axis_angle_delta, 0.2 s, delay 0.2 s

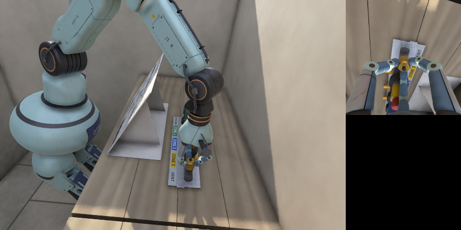R 443 -261 79, 0 0 -100, -95 32 0, 23, tips 0 -19 145, 18 10 146, -16 11 145. Base. Camera 370 -713 521, 1 85 -53, 100 4 8

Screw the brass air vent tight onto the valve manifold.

position: 0.1 0.0 0.0; rotation: -0.05 -0.17 0.98 0.2; gripper: 2.5; thumb: 0.0 -0.2 0.0; index: 0.2 0.1 0.0; middle: -0.2 0.2 0.0
